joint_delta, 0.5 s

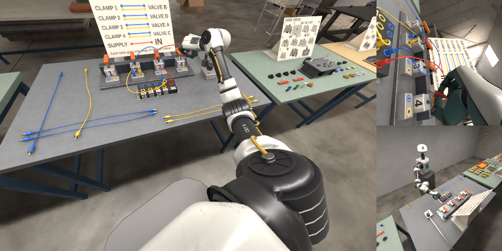R joints 50 42 81 58 -65 -55, 668 -479 164, 59 -22 -78, 68 65 33, 1, tips 19 34 106, 19 56 108, 7 45 62, -10 42 56, -22 41 51. Torso joints 266. Base. Camera 102 -51 503, 43 -38 -82, -59 -80 6

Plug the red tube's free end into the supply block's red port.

R385623425699632101499t502519489i504482488m500500500r500500500l500500500 B500500500
